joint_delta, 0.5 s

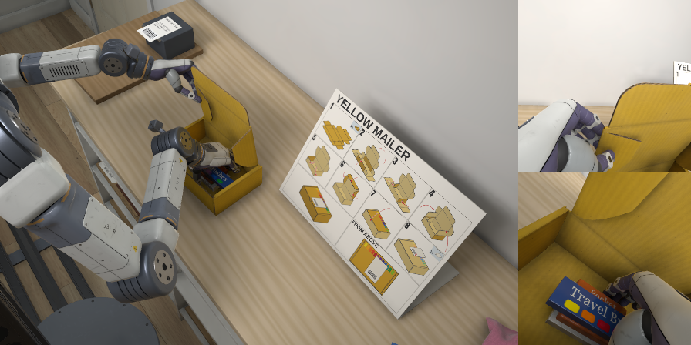R joints 18 18 -54 93 -4 -65 53, 491 -45 876, 1 0 -100, 100 9 1, 85, tips 15 -3 125, 21 96 126, 4 97 124, -12 98 121, -27 95 107. L joints 9 29 -29 104 37 -30 47, 543 70 1028, 18 -75 -63, -98 -9 -17, 0, tips 14 -41 122, 21 -56 124, 4 -56 124, -12 -55 120, -28 -56 109. Torso joints 900. Base. Camera 72 -798 1907, 38 51 -77, 80 -60 0

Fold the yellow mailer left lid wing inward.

R511510502556517448492453t503549494i500475500m500485500r500493500l499497501 L514506493492520492499499t502475489i499516494m501510496r500502499l500502500 B500500500
